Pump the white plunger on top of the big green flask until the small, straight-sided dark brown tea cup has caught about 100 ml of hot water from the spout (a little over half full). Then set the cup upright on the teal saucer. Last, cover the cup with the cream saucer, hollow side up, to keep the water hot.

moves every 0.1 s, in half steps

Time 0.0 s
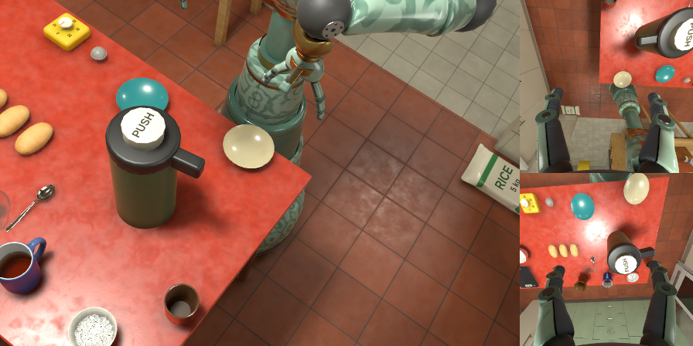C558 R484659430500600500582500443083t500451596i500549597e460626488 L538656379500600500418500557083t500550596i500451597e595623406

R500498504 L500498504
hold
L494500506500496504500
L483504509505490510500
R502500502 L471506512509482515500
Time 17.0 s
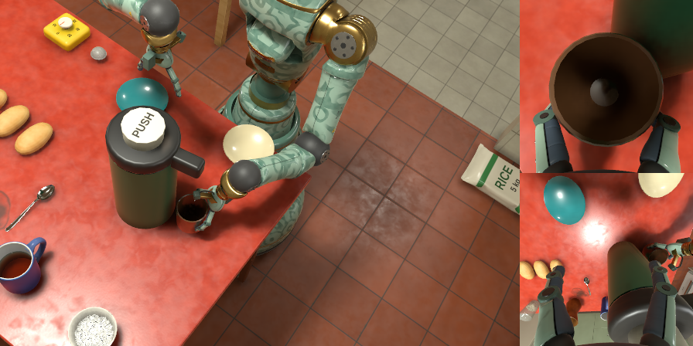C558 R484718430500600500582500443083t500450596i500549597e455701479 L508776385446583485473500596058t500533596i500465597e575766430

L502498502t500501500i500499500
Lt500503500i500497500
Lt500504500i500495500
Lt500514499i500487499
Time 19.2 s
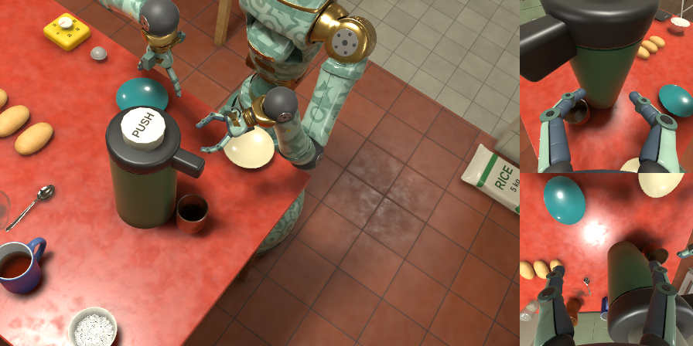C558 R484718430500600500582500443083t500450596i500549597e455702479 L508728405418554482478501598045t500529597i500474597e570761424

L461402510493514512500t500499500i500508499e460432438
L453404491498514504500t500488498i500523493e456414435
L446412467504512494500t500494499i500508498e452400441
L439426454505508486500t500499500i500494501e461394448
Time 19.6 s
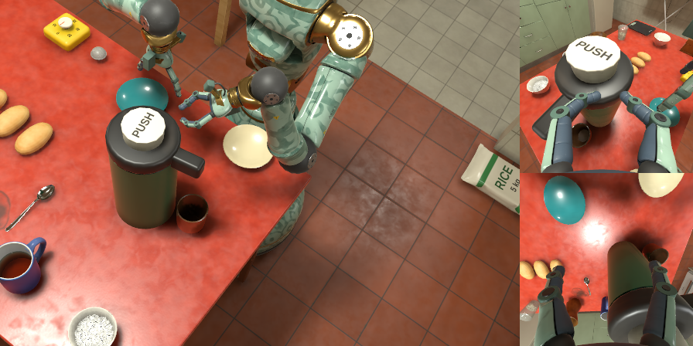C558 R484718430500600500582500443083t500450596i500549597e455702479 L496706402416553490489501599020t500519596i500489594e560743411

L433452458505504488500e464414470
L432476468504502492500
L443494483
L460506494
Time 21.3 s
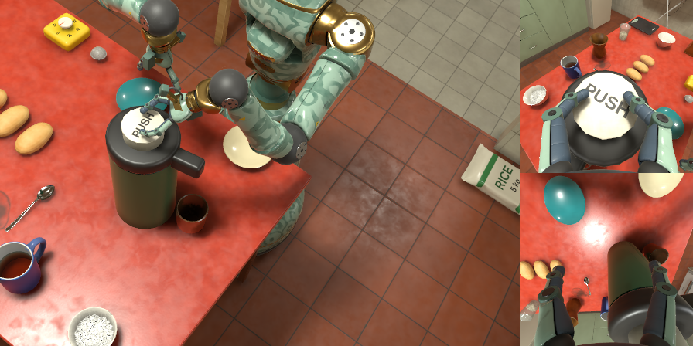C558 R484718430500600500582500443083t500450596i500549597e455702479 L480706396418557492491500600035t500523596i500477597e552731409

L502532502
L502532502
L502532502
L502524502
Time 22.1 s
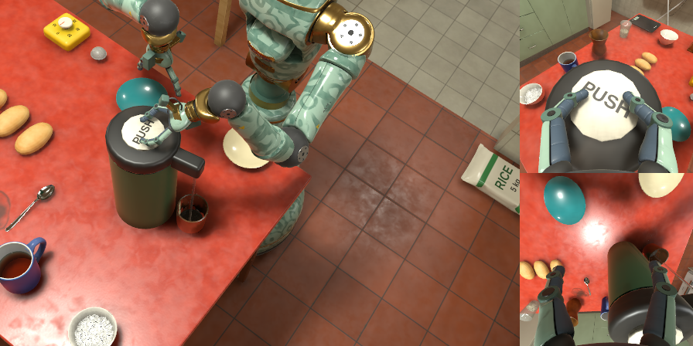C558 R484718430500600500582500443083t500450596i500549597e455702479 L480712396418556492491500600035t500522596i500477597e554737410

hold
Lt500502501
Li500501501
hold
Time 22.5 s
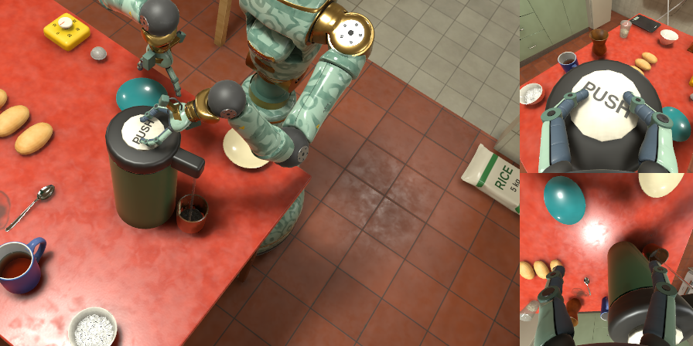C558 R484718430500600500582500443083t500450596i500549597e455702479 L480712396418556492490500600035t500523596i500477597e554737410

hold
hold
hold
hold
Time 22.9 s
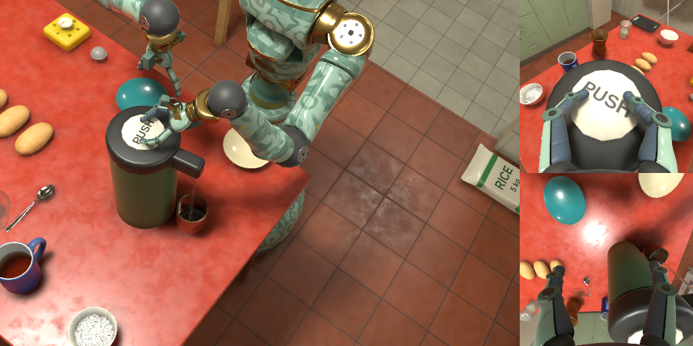C558 R484718430500600500582500443083t500450596i500549597e455702479 L480712396418556492490500600035t500523597i500477597e554737410

hold
Lt500502500
hold
hold
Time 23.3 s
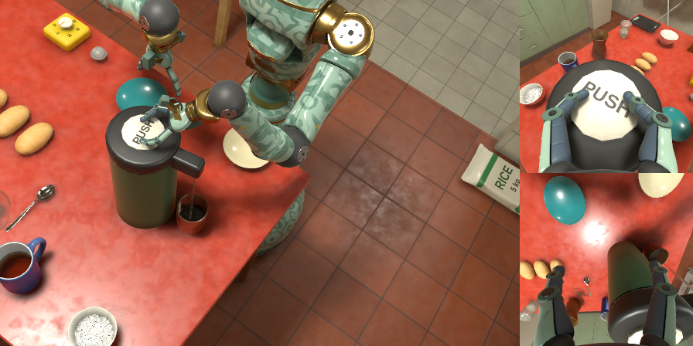C558 R484718430500600500582500443083t500450596i500549597e455702479 L480712396418556492490500600035t500523596i500477597e554737410

hold
hold
hold
Li500501500
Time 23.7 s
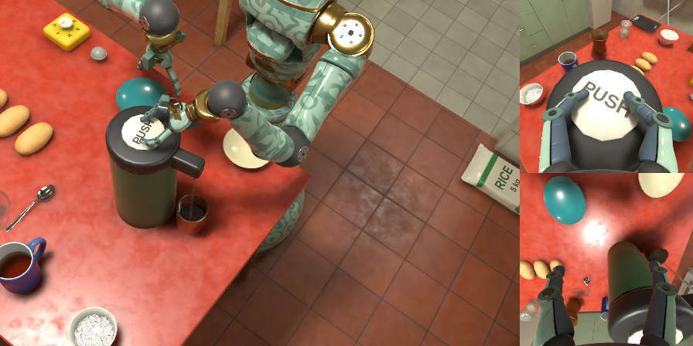C558 R484718430500600500582500443083t500450596i500549597e455702479 L480712396418556492490500600035t500523596i500477597e554737410

Lt500502501
hold
hold
hold
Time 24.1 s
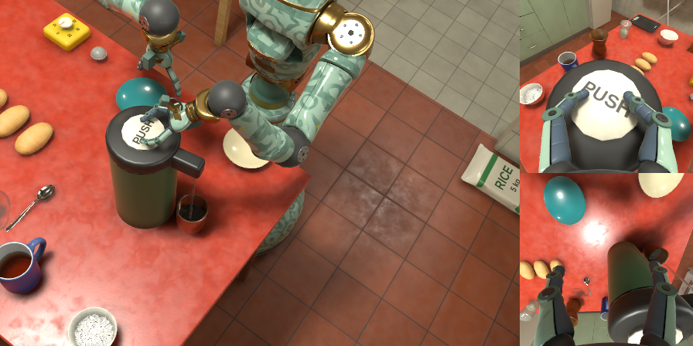C558 R484718430500600500582500443083t500450596i500549597e455702479 L480712396418556492490500600035t500523597i500477597e554737410

hold
hold
L502506502
L502494502t500503500
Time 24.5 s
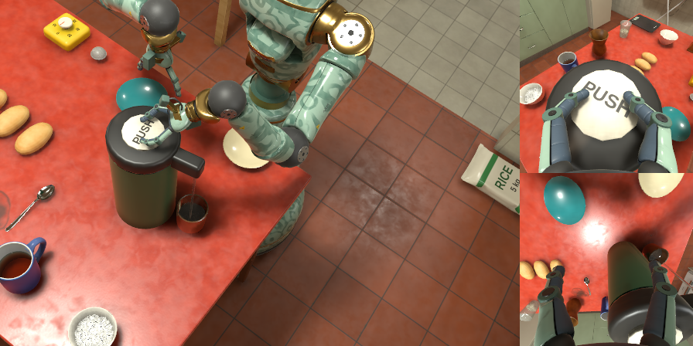C558 R484718430500600500582500443083t500450596i500549597e455702479 L480712396418556492491500600035t500523597i500477597e554737410

L502476502
L502466502
L502464502t500502500
L502470504i500499500
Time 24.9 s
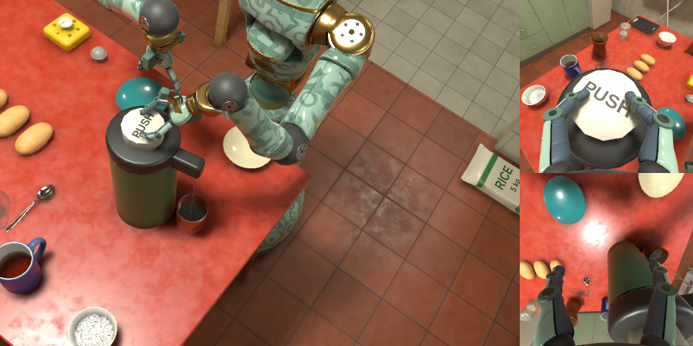C558 R484718430500600500582500443083t500450596i500549597e455702479 L480707396418557492491500600036t500525597i500478597e552732409

L502478504t500499500
L502488502t500498500
hold
hold
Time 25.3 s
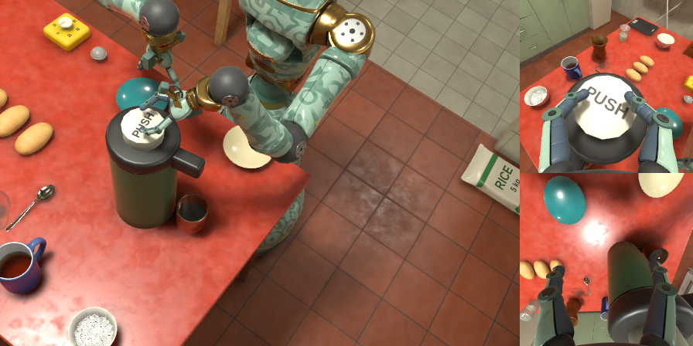C558 R484718430500600500582500443083t500450596i500549597e455701479 L480703396418557492491500600036t500524597i500477597e551730408

hold
L526492504t500512500i500488500
L553488507t500522500i500476500
L579496507t500519500
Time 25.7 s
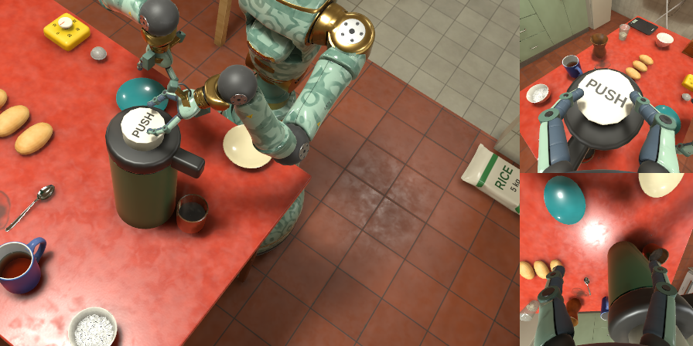C558 R484718430500600500582500443083t500450596i500549597e455701479 L485702396418557492491500600057t500534597i500467598e554730407

L595508508498502502500t500513499e569528482
L601524508496504502500t500505499e591536482
L599538506496506502500e592546494
L590552501496510500500e585556511
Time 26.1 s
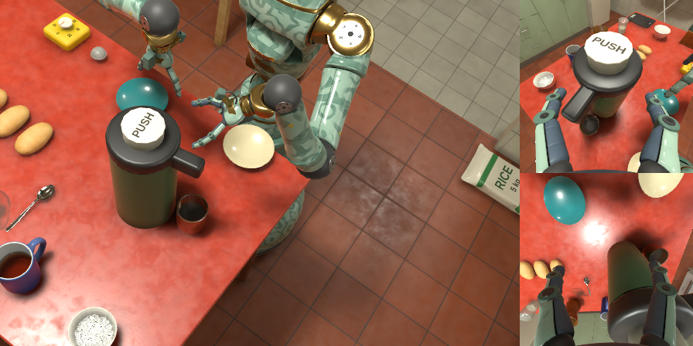C558 R484718430500600500582500443083t500450596i500549597e455702479 L506707397417556493493502600082t500547596i500453597e571738405

L578566491496512498500
L553580479496516498500
L530592470496522498500
L514596465498526500500
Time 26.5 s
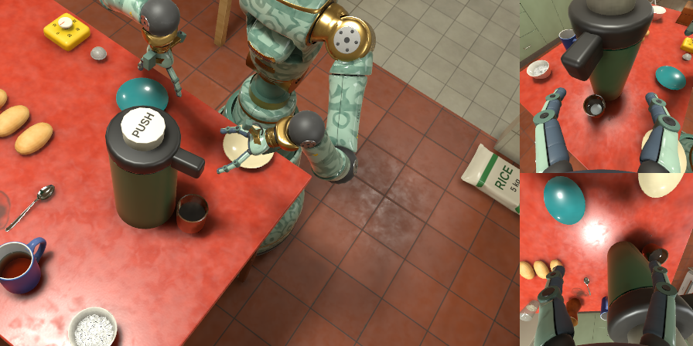C558 R484718430500600500582500443083t500450596i500549597e455702479 L518724393418557502506505600083t500547596i500453597e586750411

L504598462500528502500
L500598462504530504500
L498596464506530506500
L496588468506528506500
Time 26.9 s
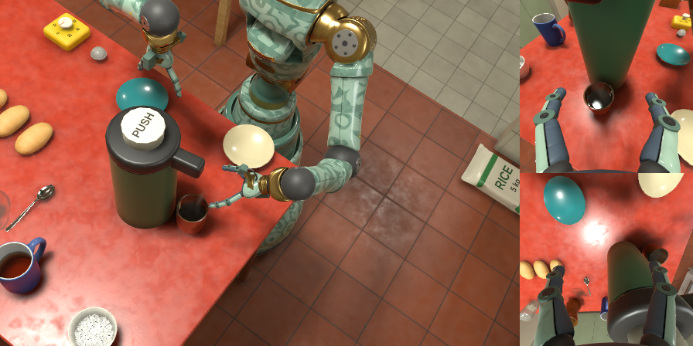C558 R484718430500600500582500443083t500450596i500549597e455702479 L518745385418554521527503596083t500547596i500453597e589756416

L496574472506524506500
L497554478504518504500
L497538486502514502500
L500520494
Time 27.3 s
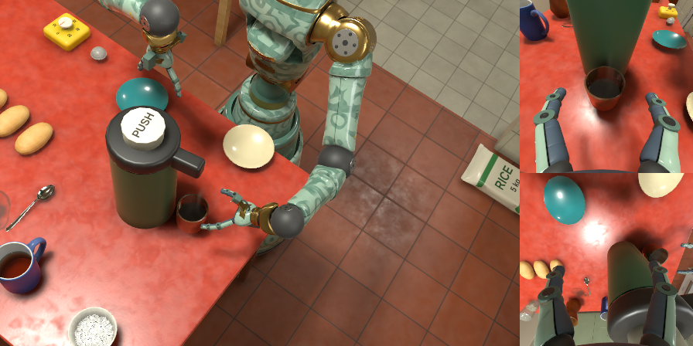C558 R484718430500600500582500443083t500450596i500549597e455702479 L518758380421550535541500591083t500547596i500453597e586755415

L500506500500502500500
hold
L502498502
hold
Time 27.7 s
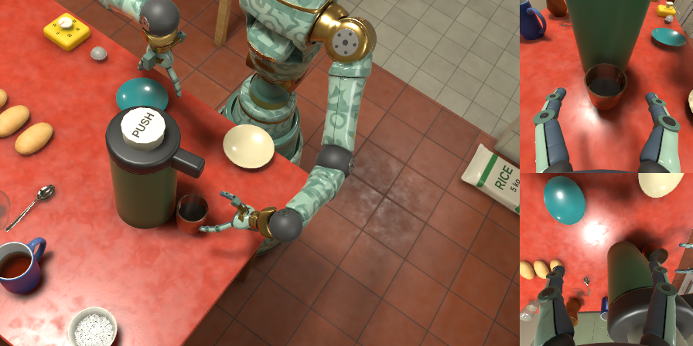C558 R484718430500600500582500443083t500450596i500549597e455702479 L518759380421550536542500591083t500547596i500453597e585755415

hold
L500498502
hold
L498498502
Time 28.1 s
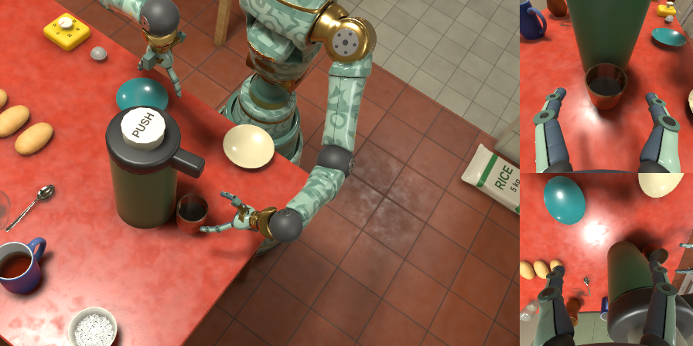C558 R484718430500600500582500443083t500450596i500549597e455702479 L518759380421550536541500591083t500547596i500453597e585755415

hold
hold
L500498504
hold
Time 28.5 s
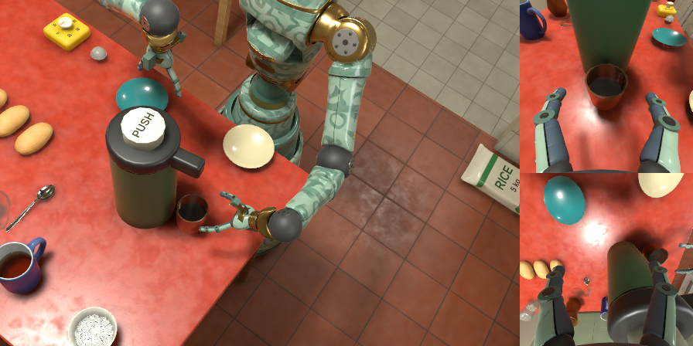C558 R484718430500600500582500443083t500450596i500549597e455702479 L517759380421550536541500591083t500547596i500453597e585755415

hold
L487516509
L473536516
L467542518
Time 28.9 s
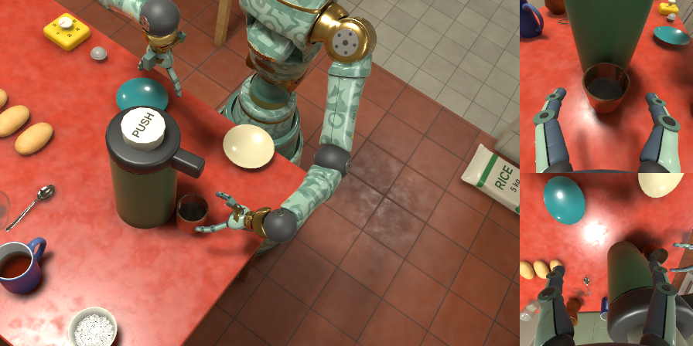C558 R484718430500600500582500443083t500450596i500549597e455702479 L515762381421550536541500591083t500547596i500453597e584756416

L465540518
L469534518
L475526514
L487514509
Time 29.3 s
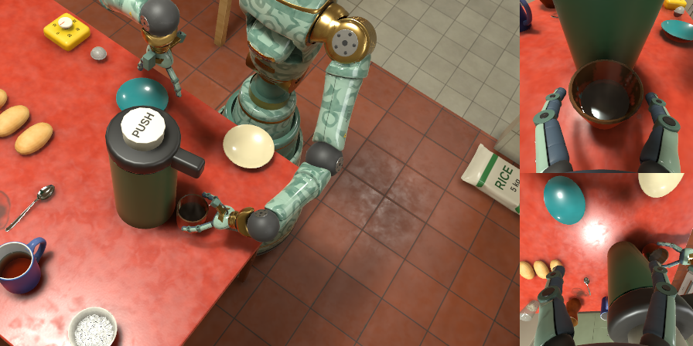C558 R484718430500600500582500443083t500450596i500549597e455702479 L508771384421550536542500591083t500547596i500453597e580758419

L496502504
hold
Lt500496500i500506500
Lt500486500i500512500
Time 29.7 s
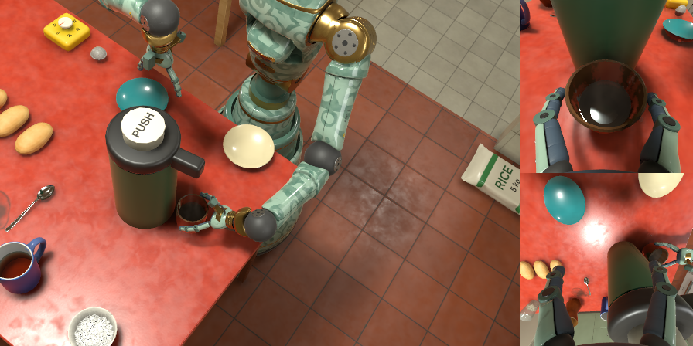C558 R484718430500600500582500443083t500450596i500549597e455702479 L507772384421550536541500591080t500546596i500455597e579759419

Li500511500
Lt500490500i500511500
Lt500499501i500501500
Lt500493502i500519500
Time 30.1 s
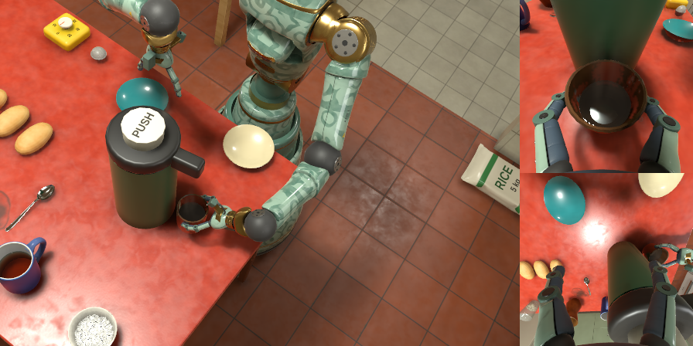C558 R484718430500600500582500443083t500450596i500549597e455702479 L507772384421550536541500591063t500536597i500463597e579759419

Lt500479499i500537492
Lt500469495i500547483
Li500545483
Lt500467492i500547481
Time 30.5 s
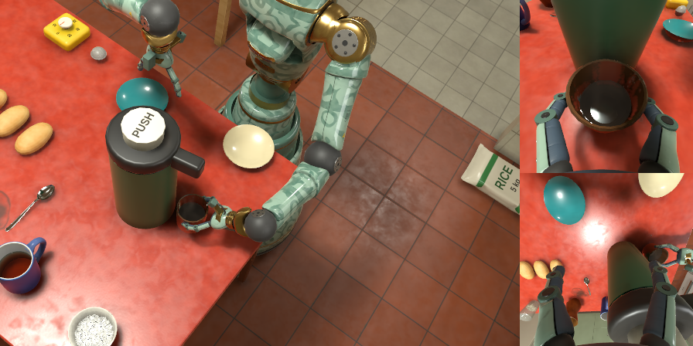C558 R484718430500600500582500443083t500450596i500549597e455702479 L507772384421550536541500591059t500535597i500465597e579758419

hold
hold
hold
L508478500
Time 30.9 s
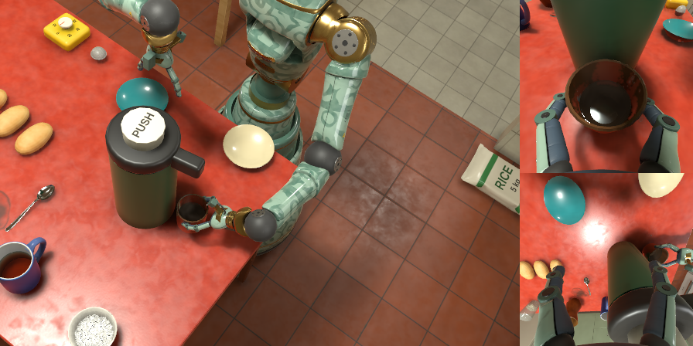C558 R484718430500600500582500443083t500450596i500549597e455702479 L507772384421550536541500591059t500535597i500465597e579759419

L516458501500502500500
L525450519500506502500
L533454542500510500500
L536468564500514500500
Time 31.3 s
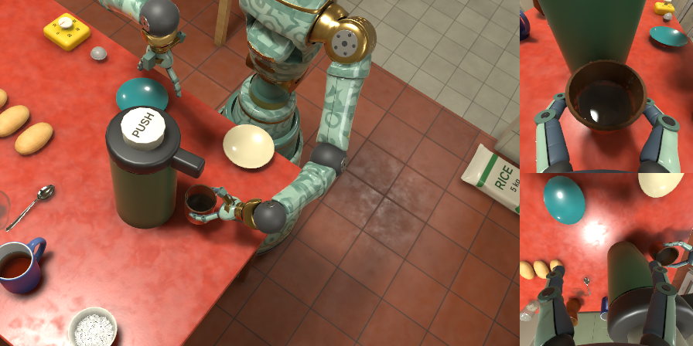C558 R484718430500600500582500443083t500450596i500549597e455702479 L512763388423550539545500589059t500535597i500465597e584759419

L531480578500518500500
L513488587500520500500
L491492589500520500500e496520528
L473494588500520500500
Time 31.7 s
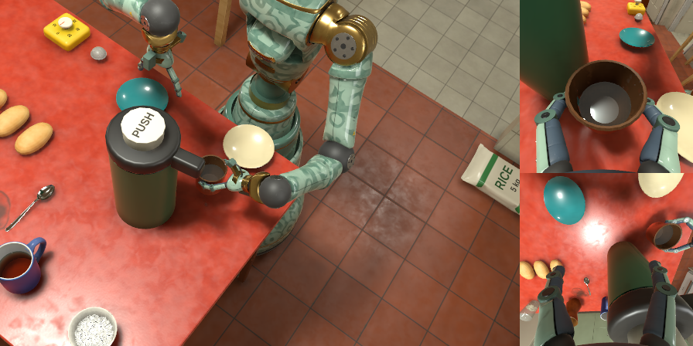C558 R484718430500600500582500443083t500450596i500549597e455701479 L515760406429550550557500582059t500535597i500465597e588763425

L461496583500518500500
L453498579500518500500
L449498577500518502500
L446498575500516502500
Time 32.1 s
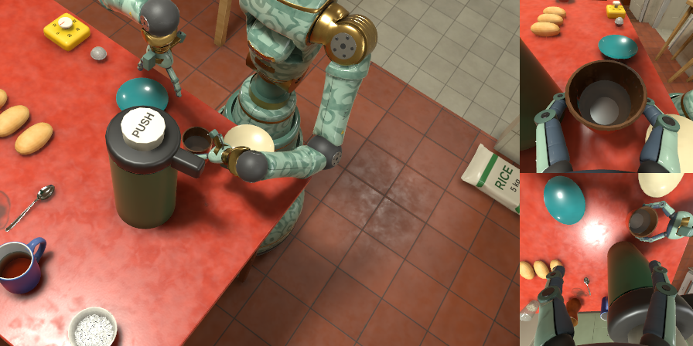C558 R484718430500600500582500443083t500450596i500549597e455701479 L505760424436550559568500573059t500535597i500465597e581766429

L444500573500516500500
L442500572500516500500
L442500570500514500500
L442500570500514500500
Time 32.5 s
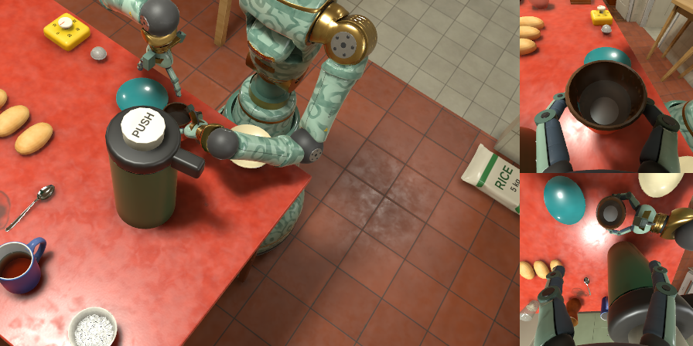C558 R484718430500600500582500443083t500450596i500549597e455701479 L493760439444550566576500565059t500535597i500465597e570766432

L442502570500514500500
L442500570500514500500
L442500570500516500500
L446500565500514500500
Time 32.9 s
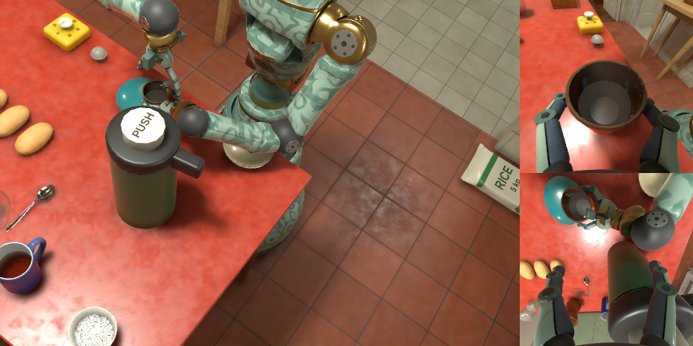C558 R484718430500600500582500443083t500450596i500549597e455701479 L480761455452550572583500556059t500535597i500465597e557764437

L451502559500512500500
L465504546500508502500
L480506531500504502500
L491504517
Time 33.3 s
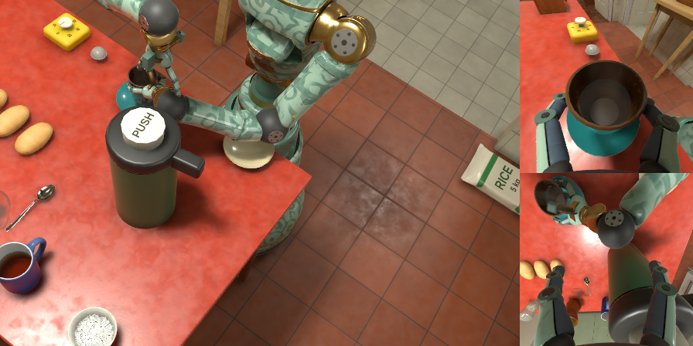C558 R484718430500600500582500443083t500450596i500549597e455701479 L471763465456550575586500551059t500535597i500465597e549762441

hold
L502498502
hold
hold
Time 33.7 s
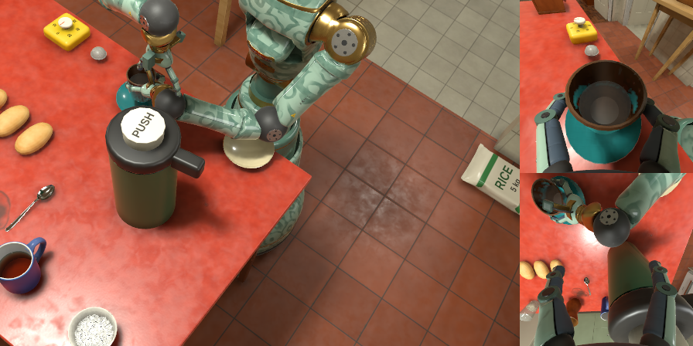C558 R484718430500600500582500443083t500450596i500549597e455701479 L471763466456550575586500551059t500535597i500465597e549762442

hold
hold
L506498498
hold
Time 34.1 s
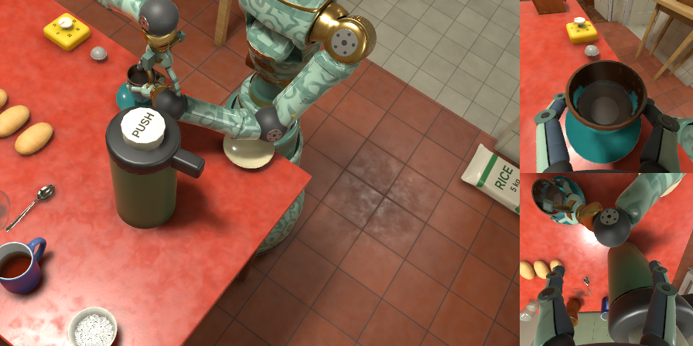C558 R484718430500600500582500443083t500450596i500549597e455701479 L471763466456550575586500551059t500535597i500465597e549762442

hold
hold
L504516502
L504532502
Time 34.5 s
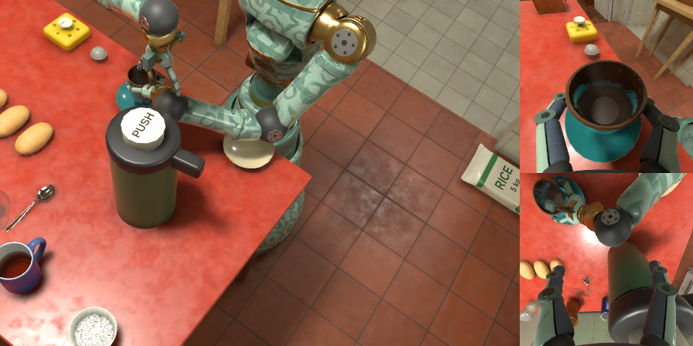C558 R484718430500600500582500443083t500450596i500549597e455701479 L471763466456550575586500551059t500535597i500465597e550762442

L504532500
L504524500
L504512500
Lt500475496i500539489
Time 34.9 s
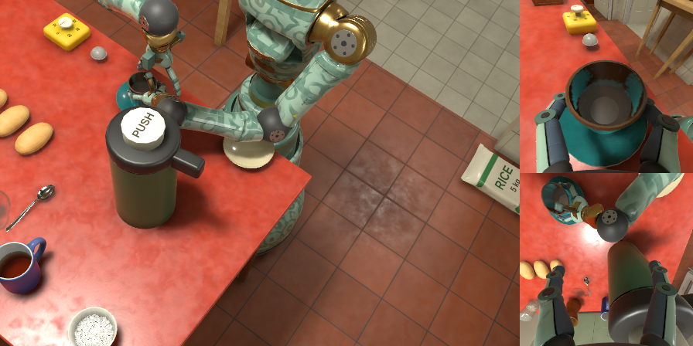C558 R484718430500600500582500443083t500450596i500549597e455701479 L471770466456550575586500551059t500535597i500465597e551763443

Lt500491500i500514500
Lt500501500i500499500
Lt500503500i500497500
Lt500505500i500496500
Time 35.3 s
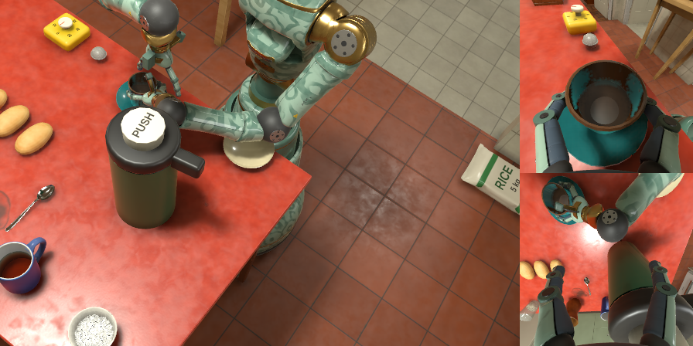C558 R484718430500600500582500443083t500450596i500549597e455701479 L471770465456550575586500551064t500537597i500463597e551763443

Lt500512499i500488500
Lt500510500i500490500
Lt500505500i500495500
hold
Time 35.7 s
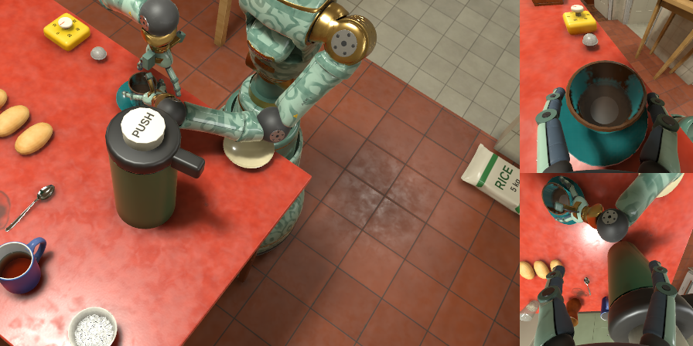C558 R484718430500600500582500443083t500450596i500549597e455701479 L471770465456550575586500551083t500548596i500452597e551763443

Li500501500
hold
hold
L508476494
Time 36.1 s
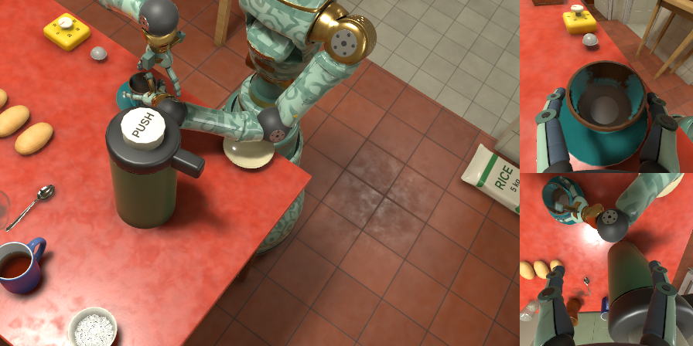C558 R484718430500600500582500443083t500450596i500549597e455701479 L471770465456550575586500551083t500547597i500453597e551763443

L515456485498502500500t500496500i500505500
L536458472488504507500t500488500i500511500e515500479
L558472458479508513500
L571488454473512518500t500491499i500510499
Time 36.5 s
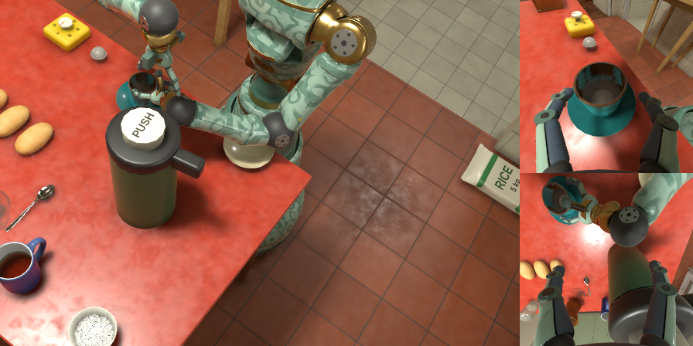C558 R484718430500600500582500443083t500450596i500549597e455702479 L476763461456553573587506549068t500539597i500461598e555764438

L575502453471514520500t500494499i500510499
L577506453471516518500t500495500i500511500
L581506455471516518500t500495500i500512500
L586502457471516520500t500494500i500512500
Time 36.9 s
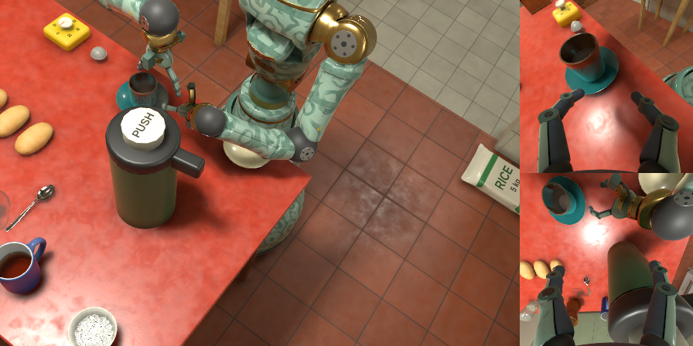C558 R484718430500600500582500443083t500450596i500549597e455701479 L495764449455562564589530534046t500530596i500474597e570765431

L590500459471516520500t500493500i500505500
L596498460471514520500t500493500i500505500
L602494464471514520500e602492490
L604494468471514522500t500495500e608486499
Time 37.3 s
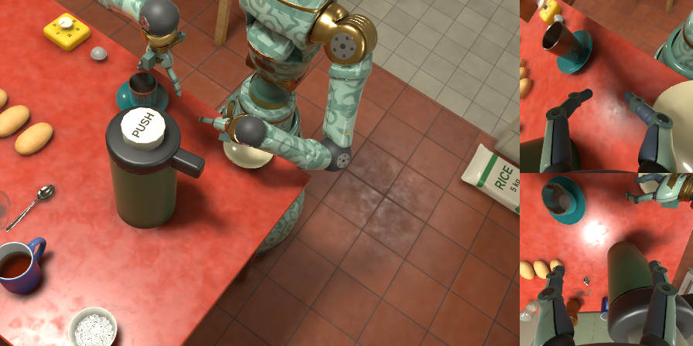C558 R484718430500600500582500443083t500450596i500549597e455702479 L515764440452568555586549515030t500523596i500481597e590764427

L602496470471512522500t500497500e617476509
L601504474469512522500t500492498i500512496e619466521
L597512478469512522500t500498500i500500499e620460535
L591524480469510520500i500498500e613456549
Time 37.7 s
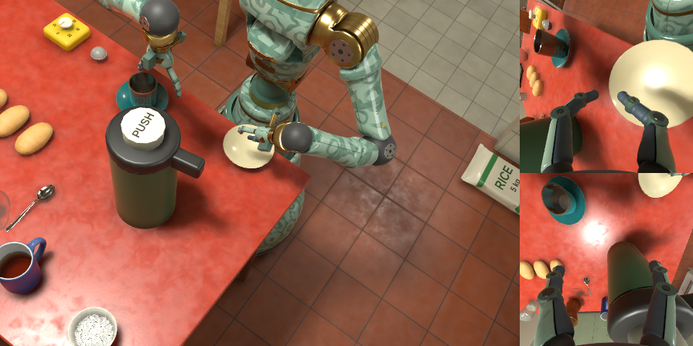C558 R484718430500600500582500443083t500450596i500549597e455702479 L534764434446571545578562498019t500517595i500487595e617757431

L583532483471510520500e598454560
L573534488473510518500i500497501e578460565
L562534492475508516500
L546526495481504511500
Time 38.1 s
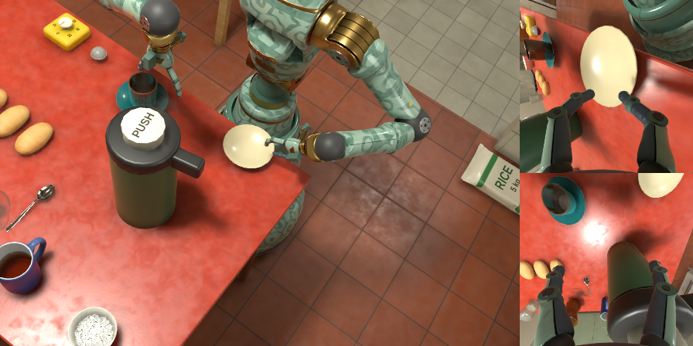C558 R484718430500600500582500443083t500450596i500549597e455702479 L551771430438571535568570478024t500518596i500483596e635749445

L532518496486502507500
L518510499492502502500
L508504502496502500500
hold
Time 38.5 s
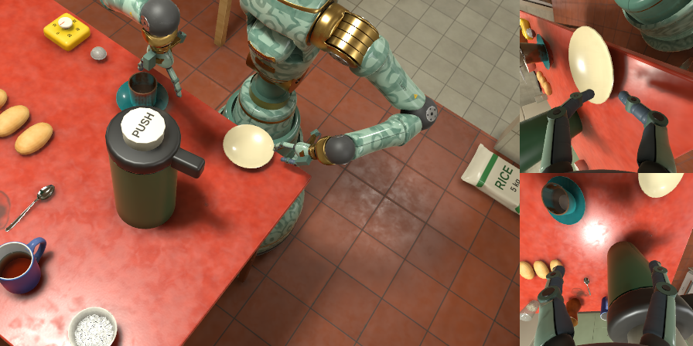C558 R484718430500600500582500443083t500450596i500549597e455702479 L557775429436571530564571470024t500518596i500483597e638747450

hold
hold
hold
hold
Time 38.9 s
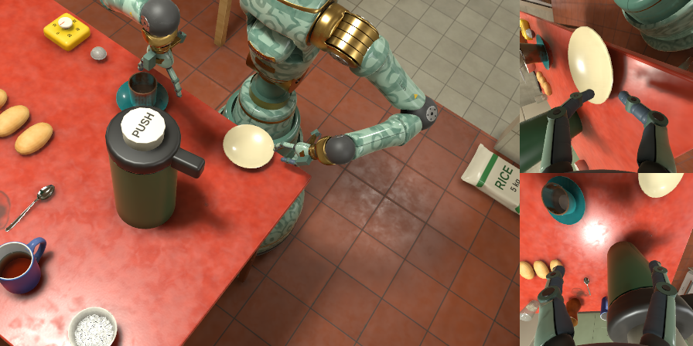C558 R484718430500600500582500443083t500450596i500549597e455702479 L557775429436571530564571470024t500518596i500483597e638747450

L496498504
hold
hold
hold
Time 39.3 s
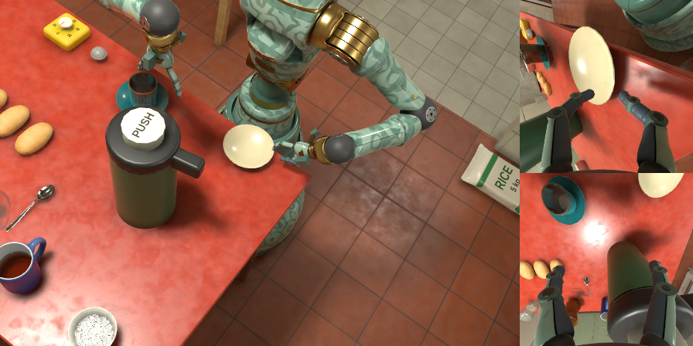C558 R484718430500600500582500443083t500450596i500549597e455702479 L556775429436571530564571470024t500518596i500483597e637747450

L492514506
L483530511
L479530513
L477522513
